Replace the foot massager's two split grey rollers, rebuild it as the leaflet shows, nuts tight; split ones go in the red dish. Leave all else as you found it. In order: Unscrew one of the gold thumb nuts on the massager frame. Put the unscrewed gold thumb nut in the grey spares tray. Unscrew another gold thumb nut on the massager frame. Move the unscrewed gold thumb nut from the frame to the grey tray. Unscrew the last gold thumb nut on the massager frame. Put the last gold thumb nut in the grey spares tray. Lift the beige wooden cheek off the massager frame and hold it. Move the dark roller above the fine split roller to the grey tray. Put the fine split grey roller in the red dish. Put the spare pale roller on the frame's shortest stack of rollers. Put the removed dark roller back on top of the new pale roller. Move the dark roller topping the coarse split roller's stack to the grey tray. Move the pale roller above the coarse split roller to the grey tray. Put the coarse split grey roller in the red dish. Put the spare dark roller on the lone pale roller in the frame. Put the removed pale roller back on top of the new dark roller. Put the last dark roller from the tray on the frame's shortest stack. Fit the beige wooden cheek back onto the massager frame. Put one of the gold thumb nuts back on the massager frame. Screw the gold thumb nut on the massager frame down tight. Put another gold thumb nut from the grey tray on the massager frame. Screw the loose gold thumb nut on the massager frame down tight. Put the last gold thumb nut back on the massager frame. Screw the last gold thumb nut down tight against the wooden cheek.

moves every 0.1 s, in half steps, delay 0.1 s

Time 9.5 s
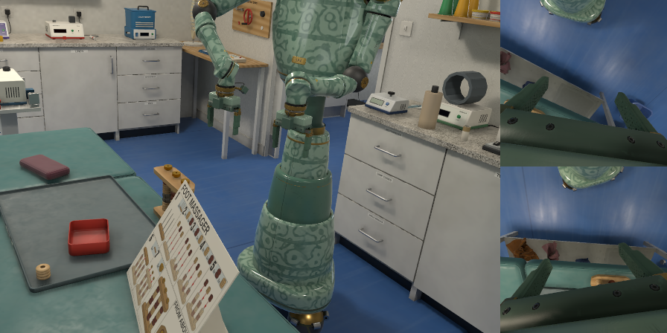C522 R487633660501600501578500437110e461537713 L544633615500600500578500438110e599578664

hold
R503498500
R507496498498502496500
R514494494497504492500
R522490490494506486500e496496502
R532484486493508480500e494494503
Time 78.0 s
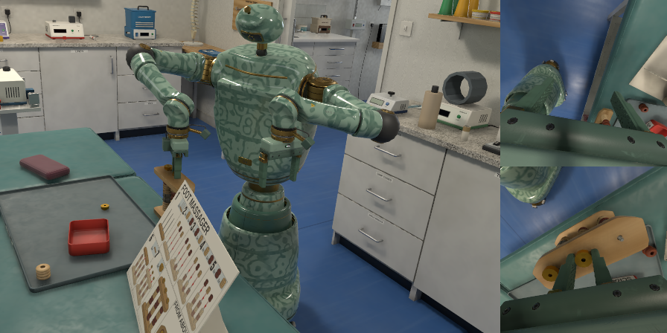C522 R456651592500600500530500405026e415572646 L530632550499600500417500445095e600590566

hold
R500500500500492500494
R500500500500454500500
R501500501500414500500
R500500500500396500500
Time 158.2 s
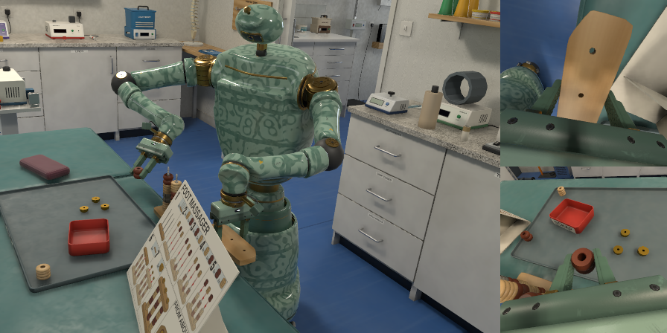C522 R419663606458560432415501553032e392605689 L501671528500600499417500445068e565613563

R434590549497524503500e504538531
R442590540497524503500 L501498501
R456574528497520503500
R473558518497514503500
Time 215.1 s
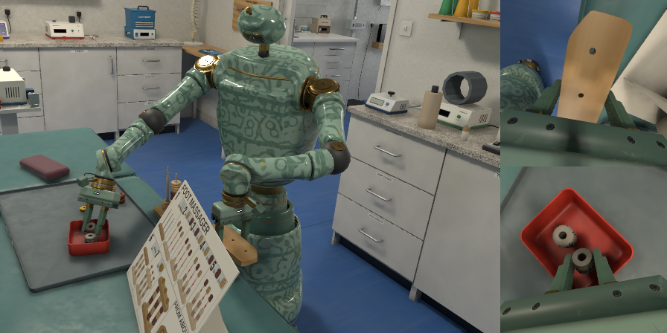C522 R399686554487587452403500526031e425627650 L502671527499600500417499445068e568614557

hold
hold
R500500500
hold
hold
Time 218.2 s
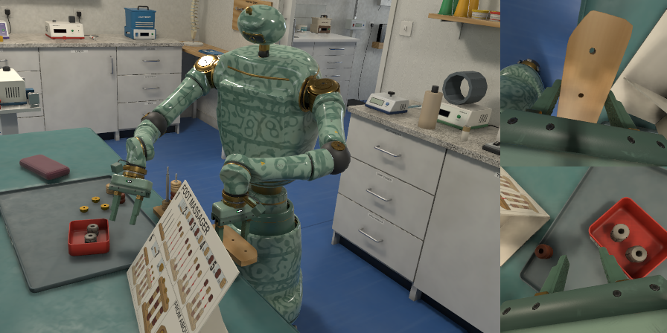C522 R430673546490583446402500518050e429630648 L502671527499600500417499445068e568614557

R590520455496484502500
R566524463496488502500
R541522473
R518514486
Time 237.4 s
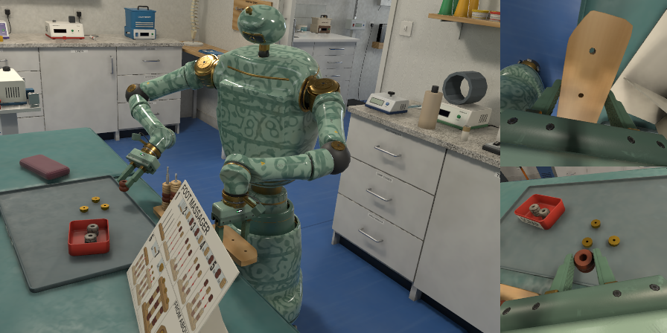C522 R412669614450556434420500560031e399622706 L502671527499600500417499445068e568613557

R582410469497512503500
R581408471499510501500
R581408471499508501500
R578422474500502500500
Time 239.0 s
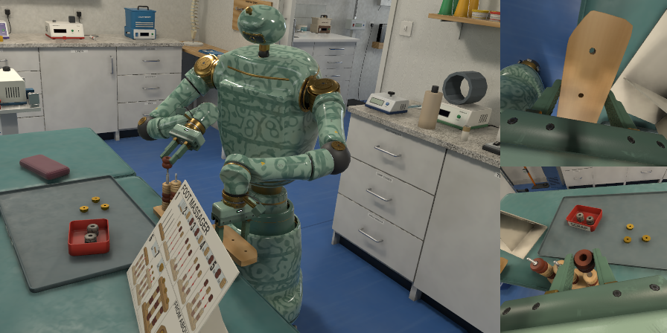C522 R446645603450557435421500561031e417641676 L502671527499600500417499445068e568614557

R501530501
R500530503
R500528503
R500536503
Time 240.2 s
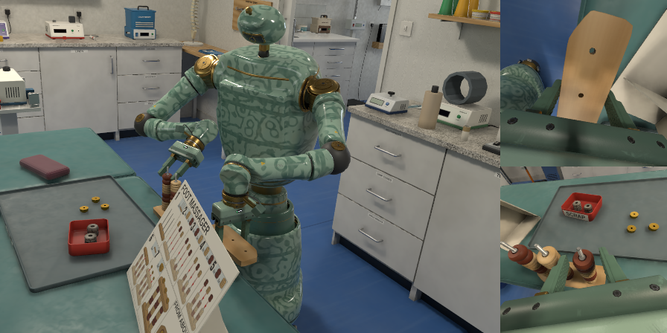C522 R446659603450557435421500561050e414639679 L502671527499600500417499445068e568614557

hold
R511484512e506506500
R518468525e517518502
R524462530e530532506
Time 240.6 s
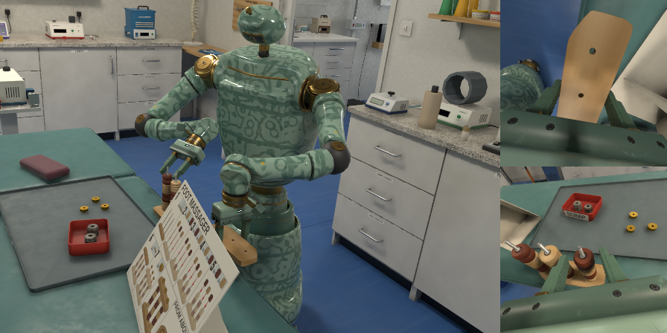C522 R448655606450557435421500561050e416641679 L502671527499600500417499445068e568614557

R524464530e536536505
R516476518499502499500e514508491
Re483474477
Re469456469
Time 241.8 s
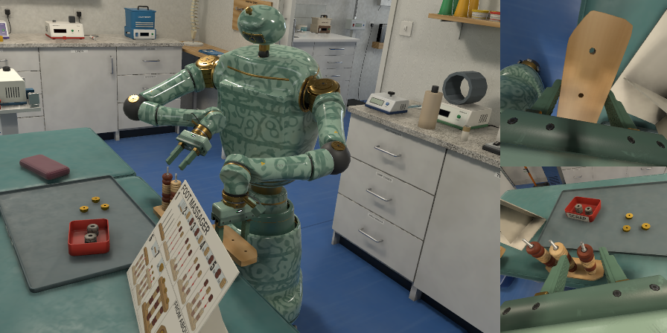C522 R451651610450557435421500562050e408614660 L502671527499600500417499445068e568614557

Re503410452
R500498500501500499490e511410456 L500496503
R496498513505508494500e510432468 L495486517504500501500
R490500529511520488500e510446480 L486472536509500505500
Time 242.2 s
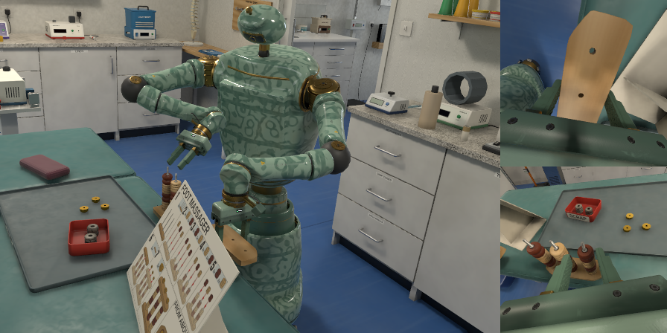C522 R451651611449559437423501563040e410597651 L501670529499600501417500444068e568613557

R470506545519540479500e497450500 L470452559513500509500
R449516556524556471500 L459436578518500510500
R425528553525564463500 L443432586520500510500
R406536539522568458500 L432432587518500510500
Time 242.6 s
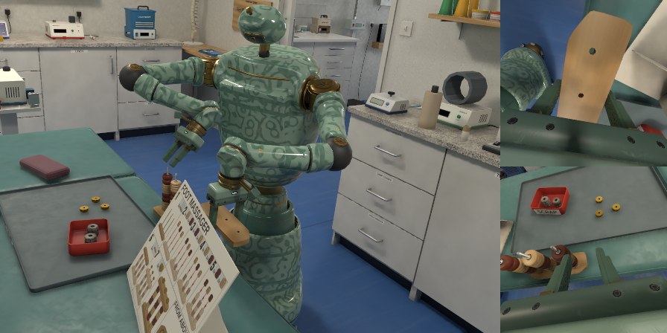C522 R440654621445577468451501587040e404591658 L493659543491599512417500444068e567609556

R396542522518566457500e442540620 L420436582516500509500
R394544509511560461500e461548608 L414444574510500507500
R392548497505556464500e477540585 L407454567
R396550487500552467500e490528556 L403462563500502500500
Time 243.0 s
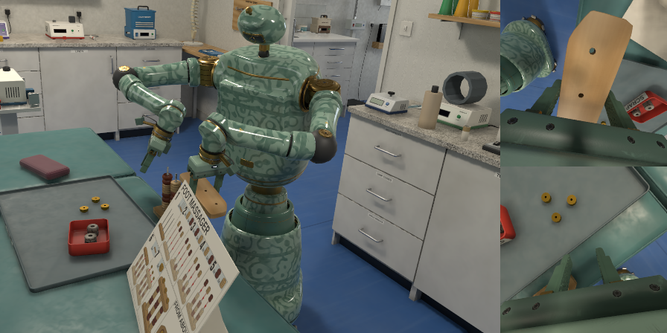C522 R418664622464593499496500600040e395599680 L474647559487597519417500444068e553604556

R399552481496550469500 L397472557493502496500
R401554478493550472500 L395480553487500494500
R405556476492552474500 L399490552481498491500
R412556475487554475500 L406494550478498488500
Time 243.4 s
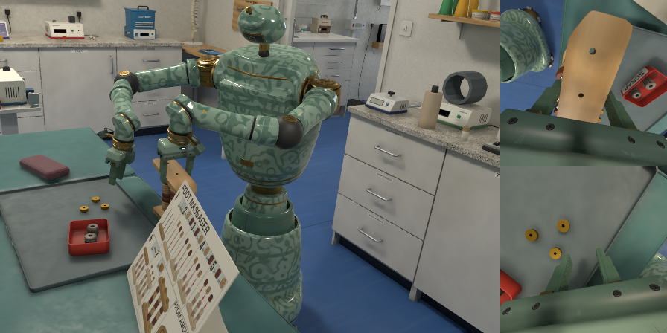C522 R396676617487599506535499594040e395605684 L452643571493599512417501444068e528598565

R431548481486548479500 L426496543478498488500
R453536490488538486500 L448498534483498492500
R478520494493520493500 L474498517490498496500
hold
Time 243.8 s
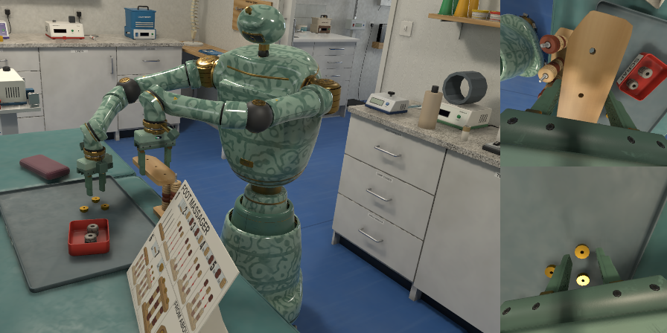C522 R385684614501600500560499580040e397609683 L439643578500600500418500443068e512593578

hold
hold
hold
hold
hold
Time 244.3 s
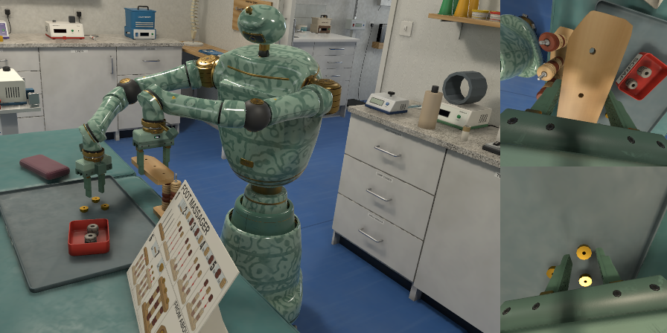C522 R385684614500600500559500580040e397610683 L439643578500600500418500443068e512593578

R501498499
hold
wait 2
L515498513
L531500528499502501500
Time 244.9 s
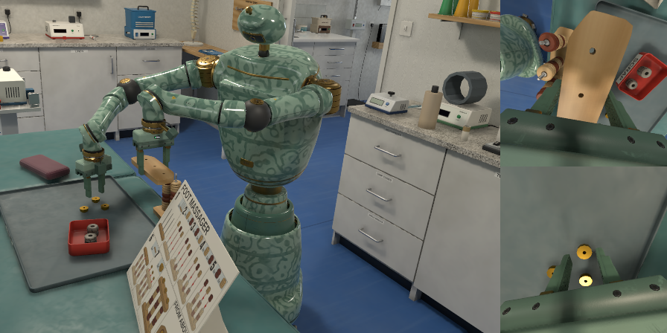C522 R385684613500600500559500580040e397610682 L440643578500600500418500443068e513594577

L549500544
L559502554499502501500
L553506546499502501500
L540512533
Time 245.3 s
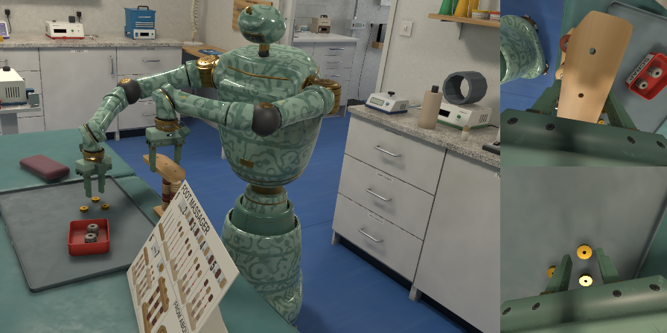C522 R385684613500600500559500580040e397610682 L450644588498600498417497444067e522594569

L522520520
L509522511
L503512503
hold
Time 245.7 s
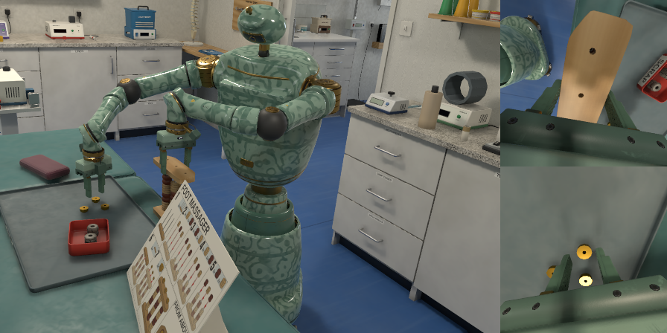C522 R385684613500600500559500580040e397610682 L454648591498600498417497444068e523597568

hold
hold
L501502501
L501506501
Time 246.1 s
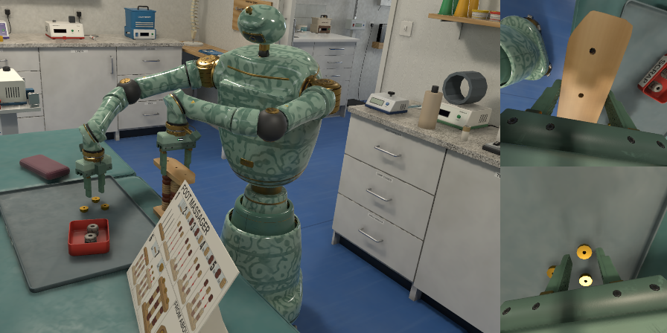C522 R385684613500600500559500580040e397610682 L454648591498600498417497444068e523597568

L501508501
L501510501
L501510501
L501510501
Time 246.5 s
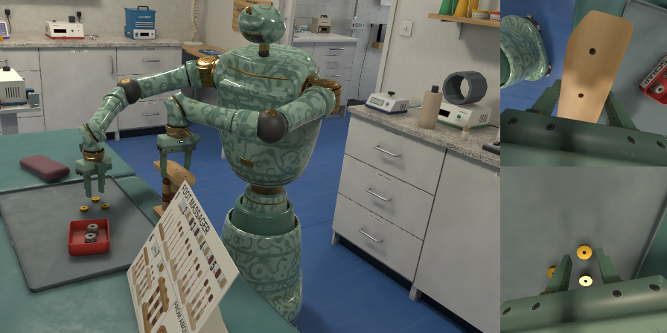C522 R385684613500600500559500580040e397610682 L454651591498600498417497444068e523598569

L501512501501500501500
L501510501
L501508501
R501498501 L501510501
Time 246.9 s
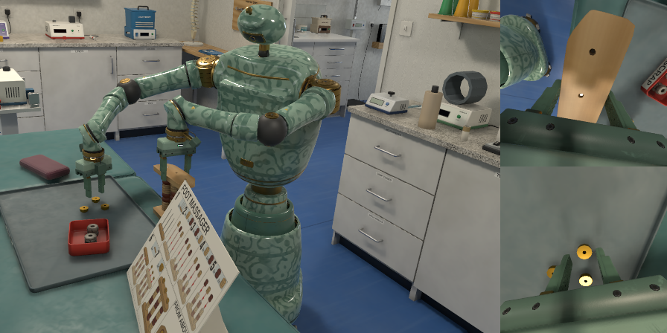C522 R385684613500600500559500580040e397610682 L454653591498600498417497445067e524600569

L501510501
L500510503
L502508504
L503506503
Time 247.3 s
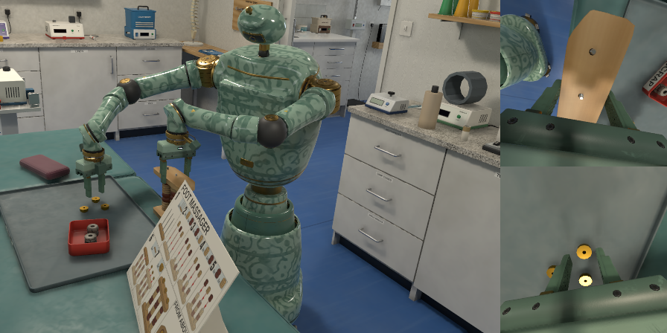C522 R385684613500600500559500580040e397610683 L454655591497600499417497444068e524602569

hold
L501502501
hold
L501498501500500500500
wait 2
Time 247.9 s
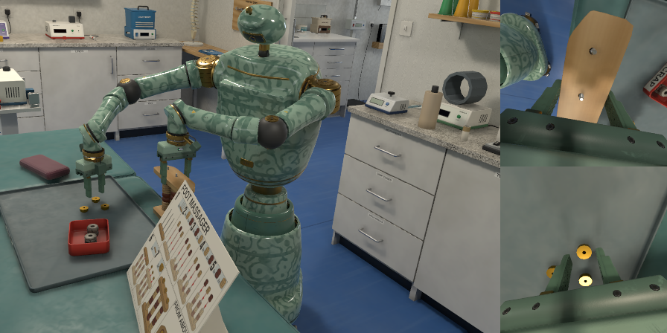C522 R385684613500600500559500580040e397610683 L454656591497600499417497444067e524602569

hold
L501498501500500500520
hold
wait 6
L500480500499500499500
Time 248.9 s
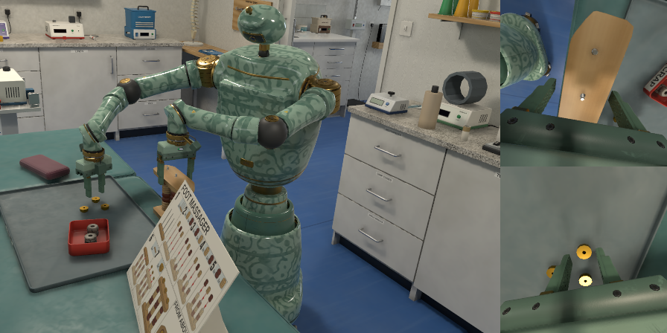C522 R385684613500600500559500580040e397610683 L454656591497600499417497444087e524602569

L501460501500500497500
L503456500501500496500
L508464494
L522472476501502499500
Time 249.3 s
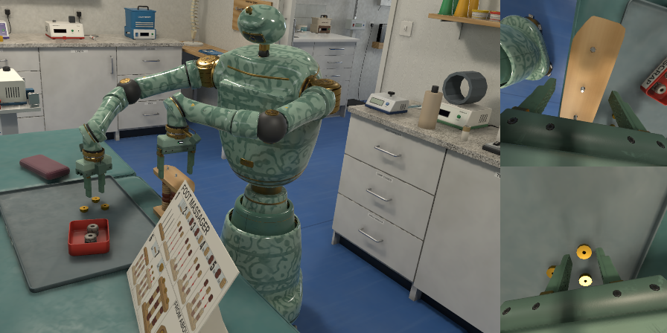C522 R385684613500600500559500580040e397610683 L454648591500600499417499444087e523596568

L540478456
L562484435
L578488423
L588494418
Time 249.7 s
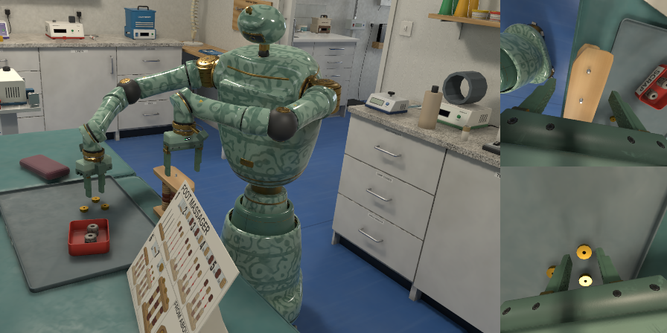C522 R385684613500600500559500580040e397610683 L465644580499600500416499445087e537594560

L592500416
L591504418
L591504418e594514483
L592506416500498497500
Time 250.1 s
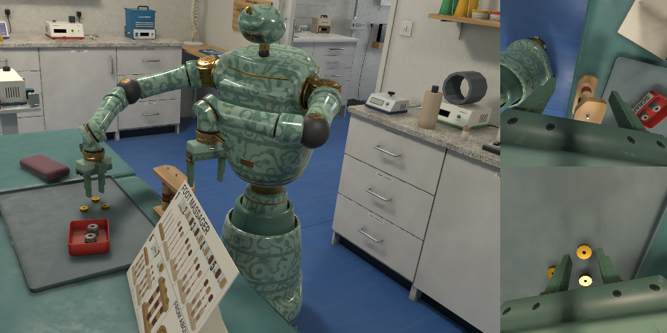C522 R385684613500600500559500580040e397610683 L484644562499600500416499445087e559596554

R501502501 L592506419
R501512501500496500500 L590504419499498499500
R501522501501492501500 L584502422499498499500
R501524501 L566498439
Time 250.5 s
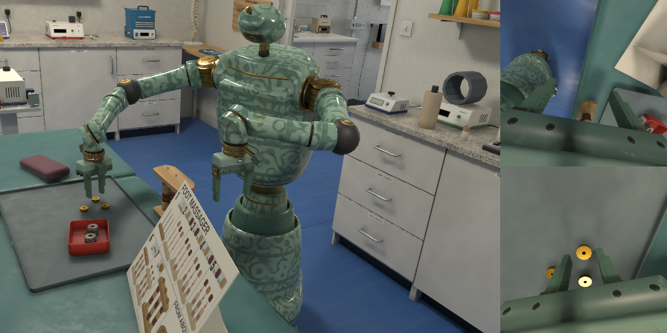C522 R385686613500600500558500582040e397611682 L504645544500600499417499444087e577597554

R500522503500498500481 L546496458
R500514503 L524496479499498499500
L508498494
hold
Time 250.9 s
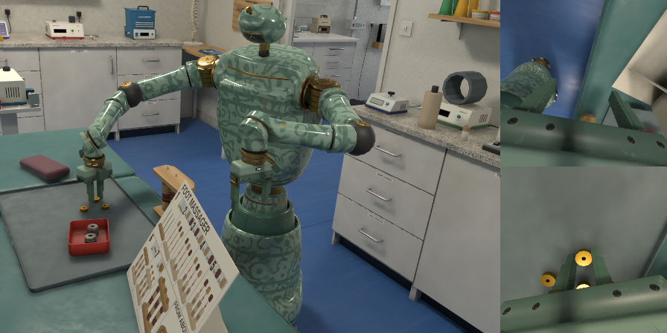C522 R385689614500600500556500583025e398612682 L512645537500600499418500443087e582597555

hold
R501502501500500500495
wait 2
R503486500500496500500
R506468500500490500500
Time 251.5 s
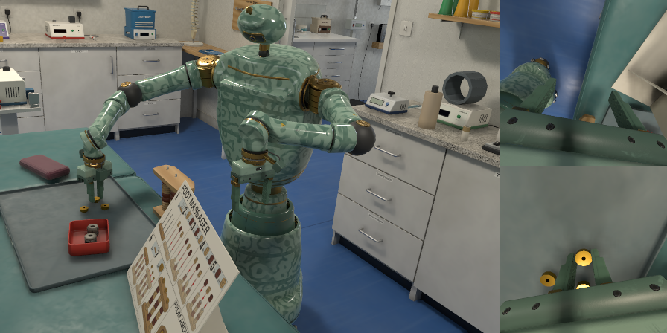C522 R385689614500600500556500583025e398612682 L512645537500600499418500443087e582597555

R515452498500472500500
R527446497501450499500
R541440494501428499500
R551438492501412499500
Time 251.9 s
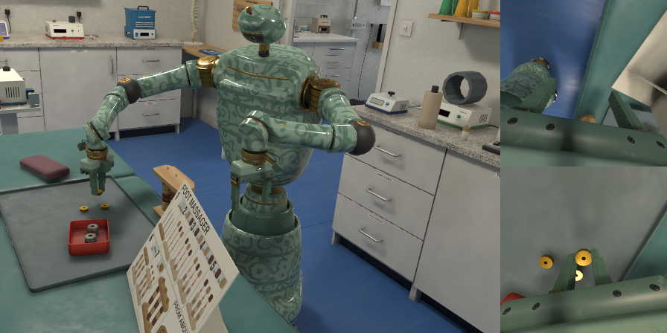C522 R390679613500600500531500595024e396608684 L512645537500600499418500443087e582597555

R555436490501404499500
R560434490501402499500
R563436490501402499500
R566438490501400499500
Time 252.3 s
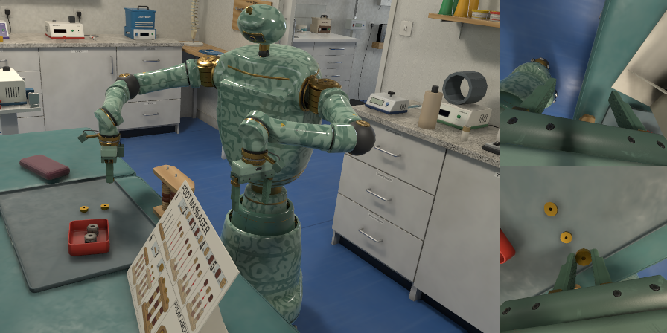C522 R402665611499600500461500592024e395604683 L512645537501600499418500443087e582597555

R567438488501400499500
R570440488501402499500
R573440488501400499500
R576444488501400499500
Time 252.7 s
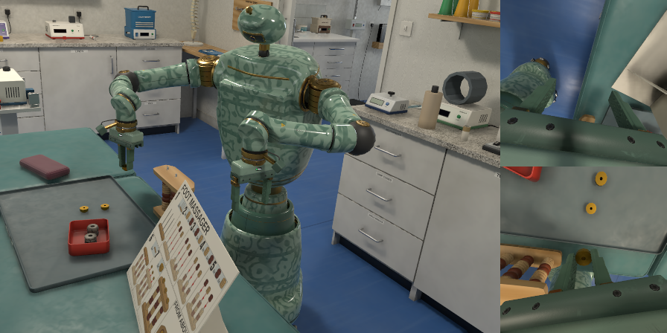C522 R416652609499600500409500541024e396601678 L512645537501600499418500443087e582597555

R579450485501402499500
R583456486501402499500
R584466485501404499500
R583476486501410499500
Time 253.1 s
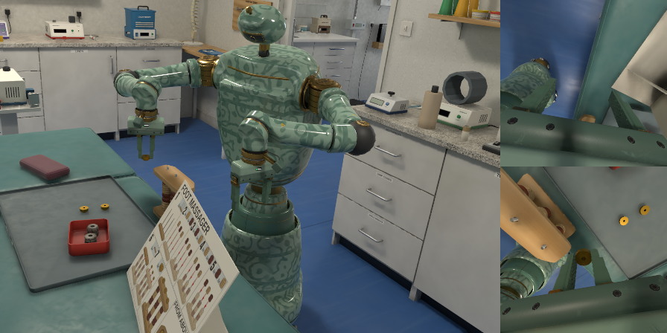C522 R434642607500600500405500467024e400599668 L512645537501600499418500443087e582597555

R569488490500428500500
R549496493500450500500
R527500497501474499500
hold
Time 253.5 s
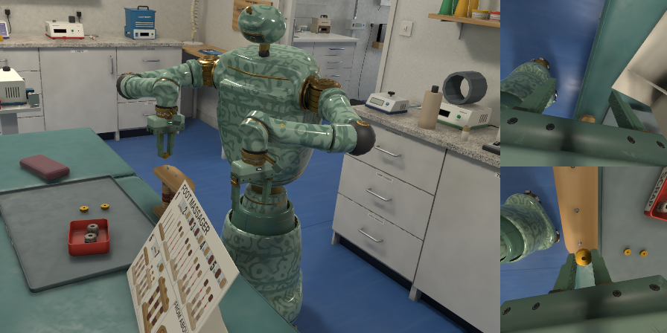C522 R447640605500600500431500427024e404600661 L512645537501600499418500443087e582597555

R500498500
hold
hold
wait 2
R499498501
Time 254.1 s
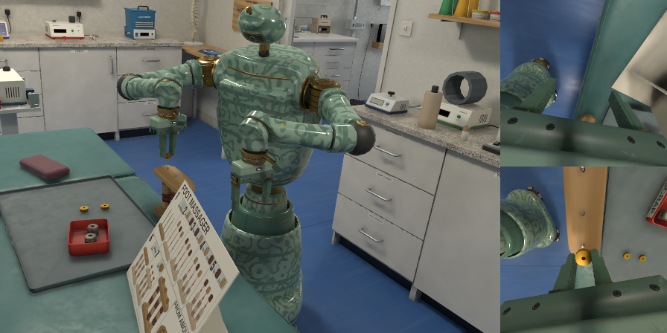C522 R447640604500600500432500427024e404600661 L512645537500600499418500443087e582597555

hold
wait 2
R503514503499500501500
R503528503
R502532504
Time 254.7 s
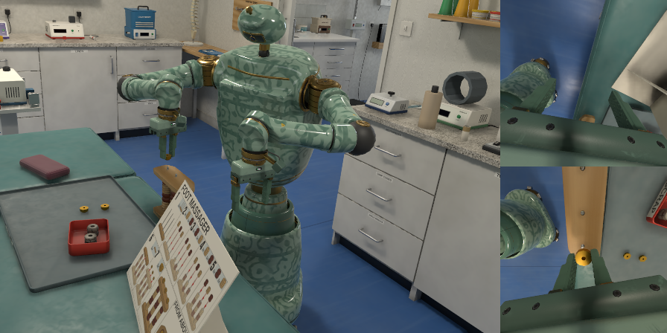C522 R447643605500600500432500427024e404602661 L512645537500600499418500443087e582597555

R501528501
R501516501
hold
hold
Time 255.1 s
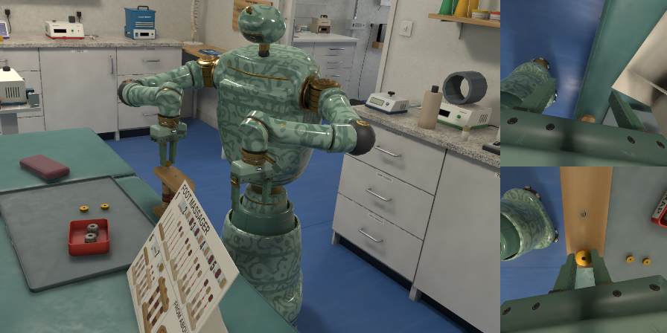C522 R447647605500600500432500427024e404605662 L512645537500600499418500443087e582597555

hold
R501504501
R501506501
R501508501
R499510501
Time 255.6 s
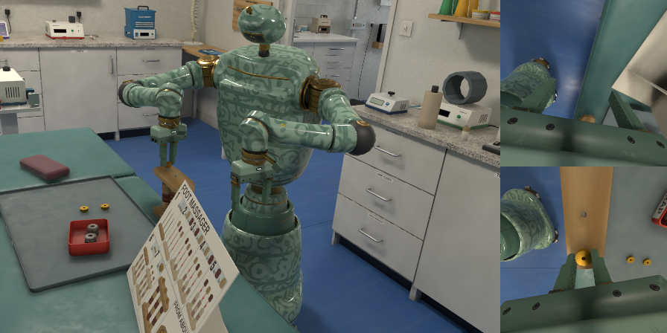C522 R447648605500600500432500427024e404606662 L512645537500600499418500443087e582597555

R499510501
R499508501
R499498501
hold
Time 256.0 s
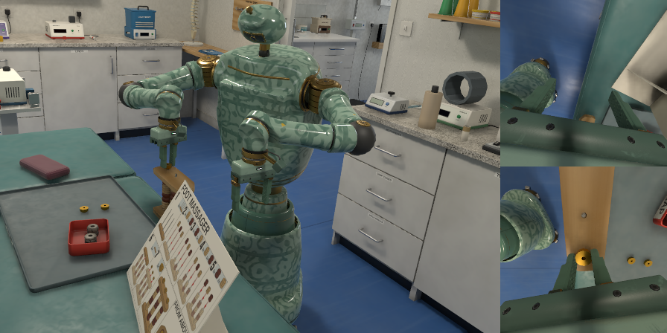C522 R447649605500600500432500427024e404607662 L513645537500600499418500443087e582597555

hold
hold
hold
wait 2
R499500501500506500500
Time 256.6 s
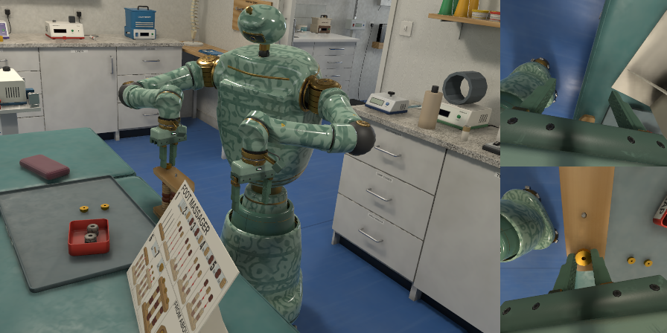C522 R447649605500600500432500427024e404607662 L512645537500600499418500443087e582597555

R499500501500544500500
R499500501500586500500
R500500503500604500500
R500500503500608500500
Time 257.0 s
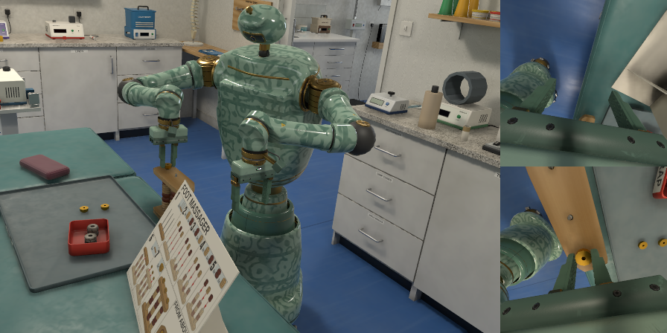C522 R447649605500600500404500470024e403602662 L512645537500600499418500443087e582597555

R500500503500608500500
R500500503500606500500
R500500503500606500500
R500500503500608500500
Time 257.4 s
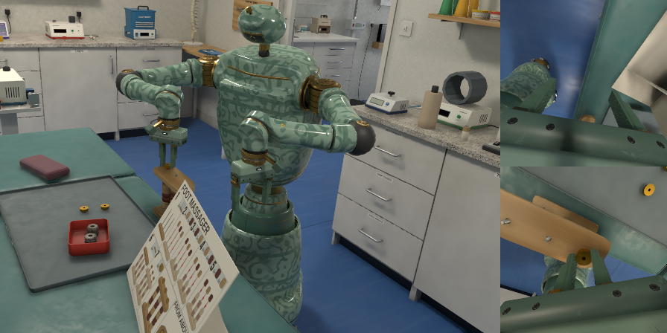C522 R447649605501600500413501548024e402595662 L512645537500600499418500443087e582597555

R501500501500608500500
R501500501500606500500
R501500501500606500500
R501500501499606501500
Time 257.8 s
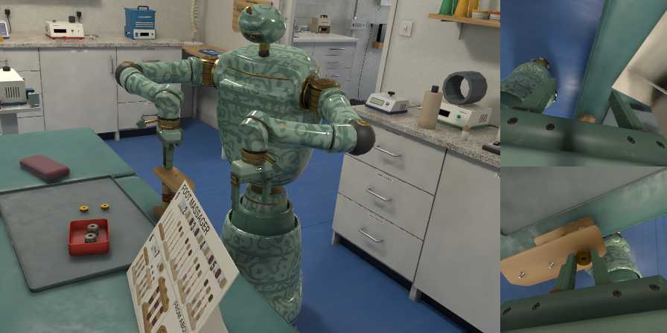C522 R447649605501600500474500597024e402589662 L512645537500600499418500443087e582597555

R501498501499608501500
R501498501500606500500
R500498500500606500500
R500498500499606499500e503478500
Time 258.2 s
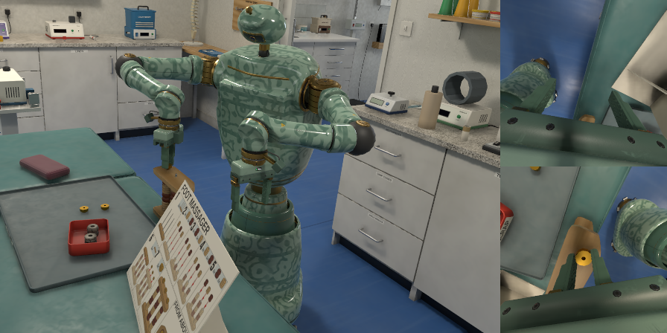C522 R447649605500600500552500585024e403582661 L512645537501600499418500443087e582597555

R501498499499608499500
R501498499499608501500
R501498499499606501500
R501498499497606500500
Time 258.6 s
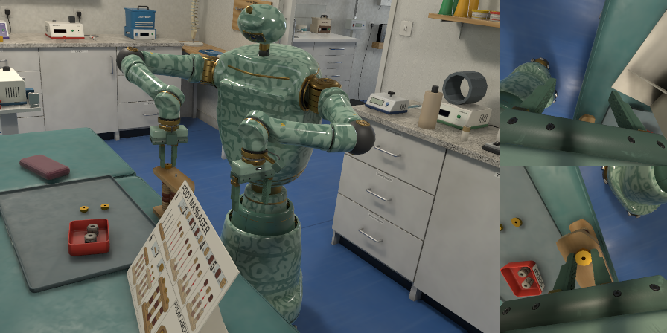C522 R447649605500600500598500522024e404576660 L512645537501600499418500443087e582597555

R500498500497608500500
R500498500497606500500
R500498500500606500500
R500498500500606500500
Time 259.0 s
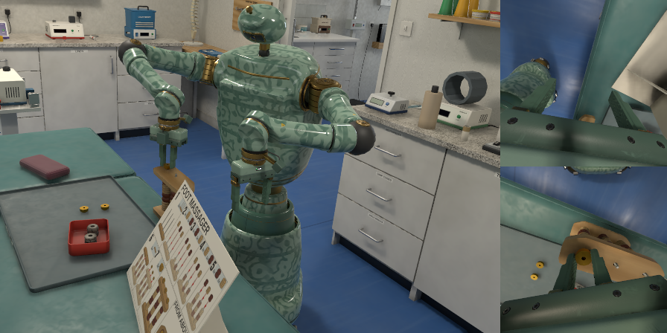C522 R447650605500600500583500444024e406569659 L512645537501600499418500443087e582597555

R500498500497606500500
R500498500499598501500
R500498500500562500500
R500498500500522500500
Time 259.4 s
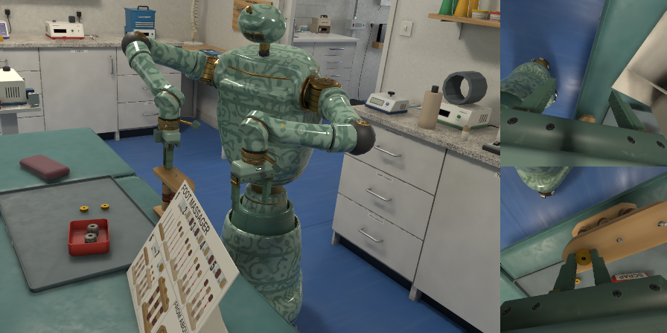C522 R447650605500600500531500405024e409563658 L512645537500600499418500443087e582597555

hold
hold
R500498500499500501511
hold
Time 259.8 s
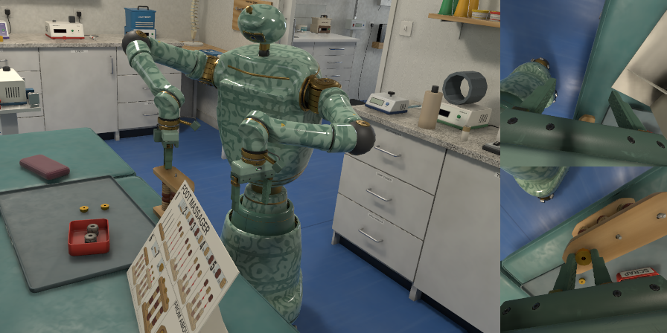C522 R447649605500600500530500404035e409563658 L512645537500600499418500443087e582597555

R500498500500500500500
hold
R501500501500476500500
R501500501500434500500
